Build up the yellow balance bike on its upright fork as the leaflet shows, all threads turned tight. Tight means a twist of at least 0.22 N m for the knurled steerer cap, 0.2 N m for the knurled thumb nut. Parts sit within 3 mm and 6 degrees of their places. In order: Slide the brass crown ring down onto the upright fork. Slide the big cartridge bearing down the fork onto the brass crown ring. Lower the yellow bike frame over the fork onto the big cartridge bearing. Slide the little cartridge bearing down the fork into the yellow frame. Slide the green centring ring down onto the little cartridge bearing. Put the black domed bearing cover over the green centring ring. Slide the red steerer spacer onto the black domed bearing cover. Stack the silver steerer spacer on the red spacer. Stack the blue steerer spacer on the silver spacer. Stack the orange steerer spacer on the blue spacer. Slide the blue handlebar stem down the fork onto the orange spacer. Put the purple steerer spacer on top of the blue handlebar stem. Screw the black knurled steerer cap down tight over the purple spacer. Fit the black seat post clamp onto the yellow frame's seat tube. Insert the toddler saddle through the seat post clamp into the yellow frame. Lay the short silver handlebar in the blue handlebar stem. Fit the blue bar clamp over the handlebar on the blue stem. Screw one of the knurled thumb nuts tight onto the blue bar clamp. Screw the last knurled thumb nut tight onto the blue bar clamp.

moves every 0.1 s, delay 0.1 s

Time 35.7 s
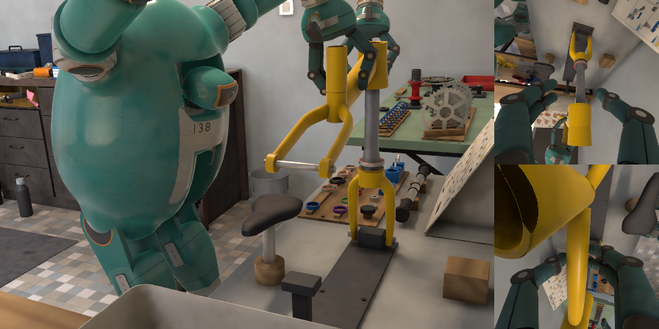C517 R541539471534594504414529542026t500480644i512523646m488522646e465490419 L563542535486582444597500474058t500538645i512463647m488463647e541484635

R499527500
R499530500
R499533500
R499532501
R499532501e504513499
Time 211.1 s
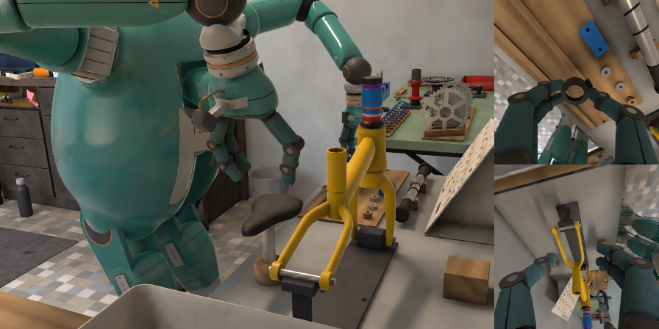C517 R502554413519594527419500558058t500462645i512537647m488537647e416498406 L567607587500600500533500406032t500524645i512474646m488475646e541507644

L478467458500515501500
L478467458500515500500
L478467459500515500500e518494477
L479467459500515501500
L479467459500515501500
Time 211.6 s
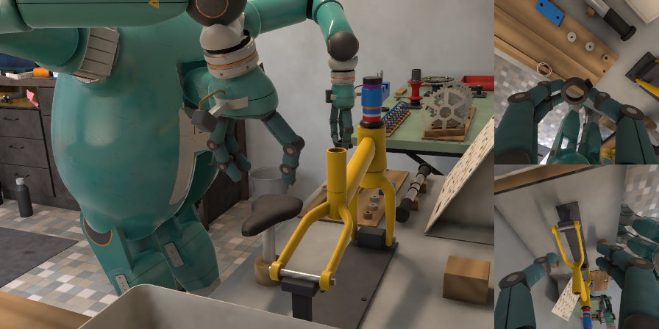C517 R502554413519594527419500558058t500462645i512537647m488537647e416498406 L554588565500600500506500400032t500524645i512474646m488475646e548505635

L478466458500515500500
L478467459500515500500
L479468459500515500500e517489458
L481469456499515501500e515488454
L483471453499515501500e512487449
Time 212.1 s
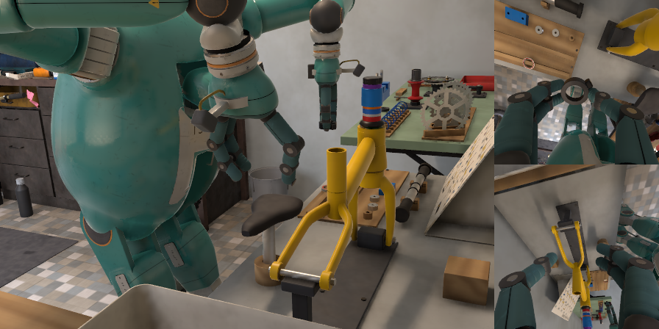C517 R502554413519594527419500558058t500462645i512537647m488537647e416498406 L541570542500600500477500403032t500524645i512474646m488475646e558501614

L487477450500515500500
L491480446500516500500
L495487445500516501500
L499491443499515500500
L501493442499515500500
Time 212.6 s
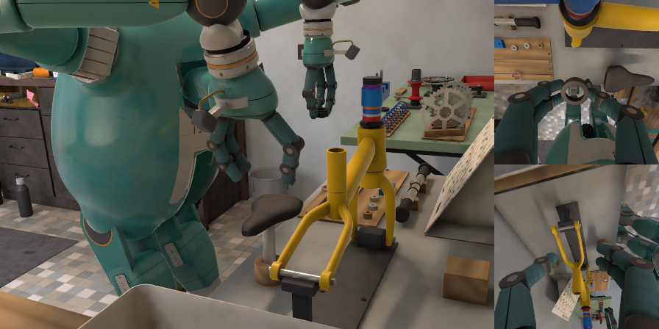C517 R502554413519594526419500558058t500462645i512537647m488537647e416498406 L534558514499600501449500414032t500524645i512474646m488475646e561497583

L501493443499515500500
L502493443499515499500
L502494442499514499500
L502494442499514500500t500475490m500522492
L502494442499515500500
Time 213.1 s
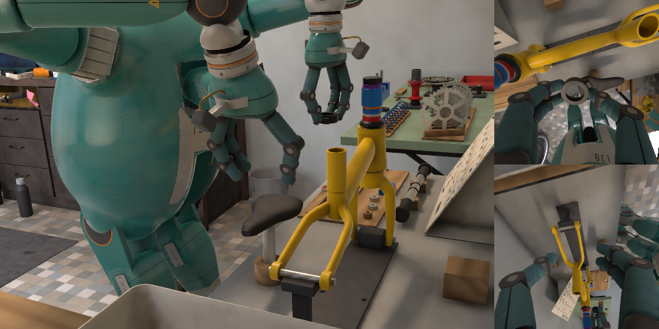C517 R502554413519594526419500558058t500462645i512537647m488537647e416498406 L533554482499600501427500431032t500524645i512474646m488475646e554498554

L502494445499514499500
L501496449499513499500
L501502463499510499500
L502508479499505499500
L503507491499502500500
